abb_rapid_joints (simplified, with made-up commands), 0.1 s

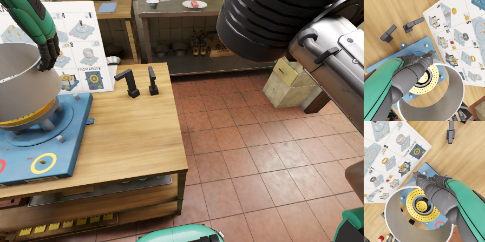R joints 116 -11 -86 56 98 -69 153, 540 275 279, 13 89 -44, 29 -46 -84, 16, tips 68 88 87, 30 116 117, 6 123 125, -19 117 118, -43 99 102. L joints 56 72 -10 88 93 -101 110, 514 415 281, 36 -83 -43, -18 -52 84, 17, tips 68 -88 86, 30 -116 117, 6 -124 124, -19 -117 118, -43 -99 103. Torso joints 222. Base. Head -10 42. Camera 147 -13 426, 62 -13 -78, -17 -99 3
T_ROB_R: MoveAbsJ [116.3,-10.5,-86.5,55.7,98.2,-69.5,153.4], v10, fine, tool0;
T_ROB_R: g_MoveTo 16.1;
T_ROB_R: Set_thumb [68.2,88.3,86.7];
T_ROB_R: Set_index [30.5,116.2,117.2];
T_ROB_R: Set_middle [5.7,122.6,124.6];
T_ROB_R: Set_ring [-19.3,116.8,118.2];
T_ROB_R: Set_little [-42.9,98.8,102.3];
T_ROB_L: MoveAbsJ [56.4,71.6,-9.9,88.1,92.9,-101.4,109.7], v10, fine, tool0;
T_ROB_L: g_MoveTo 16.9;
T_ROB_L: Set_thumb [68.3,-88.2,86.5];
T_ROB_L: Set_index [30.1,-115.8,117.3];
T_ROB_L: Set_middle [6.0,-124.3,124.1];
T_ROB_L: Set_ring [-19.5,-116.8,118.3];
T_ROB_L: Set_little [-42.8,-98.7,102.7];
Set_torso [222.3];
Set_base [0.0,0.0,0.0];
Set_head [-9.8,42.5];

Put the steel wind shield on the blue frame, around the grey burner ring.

T_ROB_R: MoveAbsJ [115.5,-14.6,-87.1,50.9,99.4,-65.4,152.7], v300, fine, tool0;
T_ROB_R: g_MoveTo 1.3;
T_ROB_R: Set_thumb [68.1,88.3,86.8];
T_ROB_R: Set_index [30.5,116.5,116.9];
T_ROB_R: Set_middle [4.2,107.1,130.2];
T_ROB_R: Set_ring [-18.1,94.1,124.8];
T_ROB_R: Set_little [-42.6,98.9,102.6];
T_ROB_L: MoveAbsJ [54.5,71.2,-8.7,85.9,94.5,-99.4,108.2], v100, fine, tool0;
T_ROB_L: g_MoveTo 2.1;
T_ROB_L: Set_thumb [68.5,-88.1,86.5];
T_ROB_L: Set_index [30.1,-115.9,117.3];
T_ROB_L: Set_middle [4.6,-107.7,129.9];
T_ROB_L: Set_ring [-17.7,-94.1,124.9];
T_ROB_L: Set_little [-42.6,-98.9,102.7];
Set_base [0.0,0.2,0.0];
